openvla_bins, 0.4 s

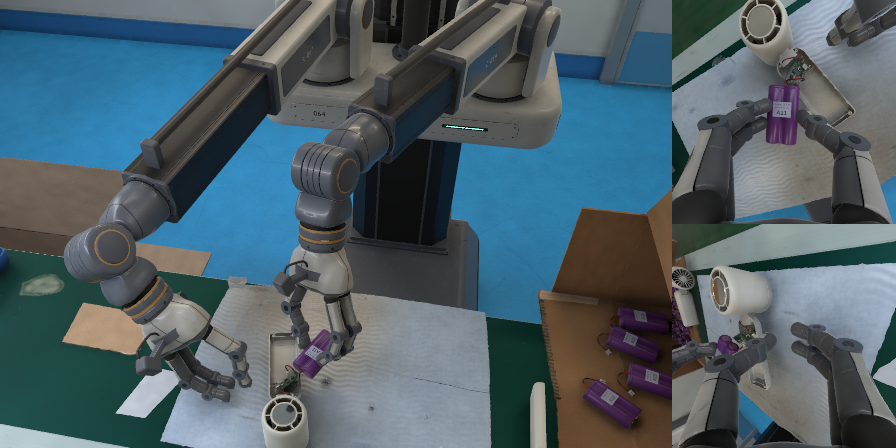R -140 212 810, 58 73 37, -80 42 43, 15, tips 0 -17 146, 12 15 147, -12 16 147. L -26 165 819, -6 94 34, -76 -26 59, 28, tips 0 22 145, 12 -21 146, -12 -25 146. Camera 1503, -1 -73 -68

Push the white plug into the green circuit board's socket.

127 129 128 128 128 128 31 128 128 128 128 128 128 128 128 128 117 125 134 116 89 101 26 128 128 128 128 128 128 128 128 128
